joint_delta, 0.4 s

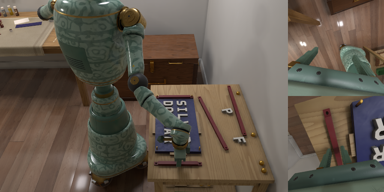R joints -47 23 86 47 82 -90 -17, -256 -653 29, 0 0 -100, 87 50 0, 30. L joints 23 67 -46 108 86 -89 61, 349 383 73, 0 0 -100, 0 -100 0, 110. Torso joints 419. Base. Camera -925 -943 1055, 62 43 -65, 53 -84 -5

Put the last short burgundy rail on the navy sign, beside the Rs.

R514510494463487532470500
